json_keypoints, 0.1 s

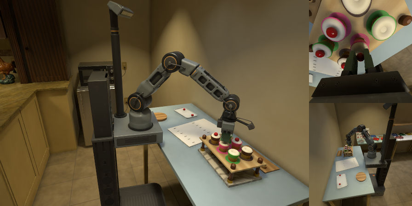R 449 -308 1033, 0 0 -100, -54 -84 0, 19. Base. Camera -61 -987 1522, 19 91 -37, 98 -20 1
{"arm": {"points": [449.0, -307.6, 1152.7, 460.2, -291.3, 1032.7, 438.8, -324.2, 1032.7]}, "base": [0.0, 0.0, 0.000]}

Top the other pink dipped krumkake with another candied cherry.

{"arm": {"points": [449.6, -306.4, 1150.6, 460.2, -291.8, 1030.6, 440.1, -322.4, 1030.7]}}
